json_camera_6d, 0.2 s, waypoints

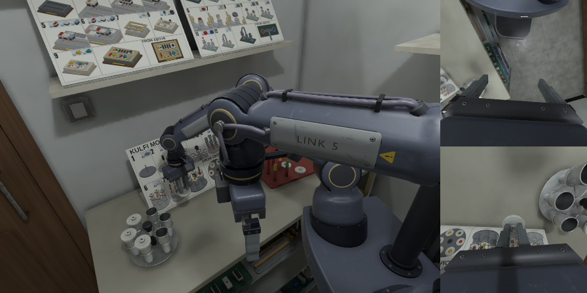R -142 162 903, 10 85 51, -74 40 -54, 15. L 46 146 433, 9 85 51, 11 50 -86, 110. Base. Camera 727, -9 -85 -51
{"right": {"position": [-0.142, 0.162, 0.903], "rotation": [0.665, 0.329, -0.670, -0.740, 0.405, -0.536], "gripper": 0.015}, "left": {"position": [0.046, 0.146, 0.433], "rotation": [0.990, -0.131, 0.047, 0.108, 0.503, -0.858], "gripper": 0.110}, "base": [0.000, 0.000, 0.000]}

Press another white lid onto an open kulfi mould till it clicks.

{"right": {"position": [-0.226, 0.187, 0.855], "rotation": [0.666, 0.328, -0.671, -0.741, 0.398, -0.541], "gripper": 0.000}, "left": {"position": [0.047, 0.146, 0.433], "rotation": [0.990, -0.131, 0.048, 0.108, 0.504, -0.857], "gripper": 0.110}, "base": [0.000, 0.000, 0.001]}
